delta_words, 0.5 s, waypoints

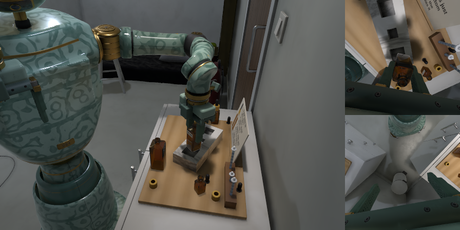R -314 286 378, 0 100 0, 76 0 66, 110. L 68 466 581, -1 100 -1, 53 -1 -85, 35. Base. Camera 600, 0 56 83, 100 0 0

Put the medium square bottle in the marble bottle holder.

R tipaway 0 L right 54 down 2 away 103 cw 53 tipright 1 close 35 B500500500
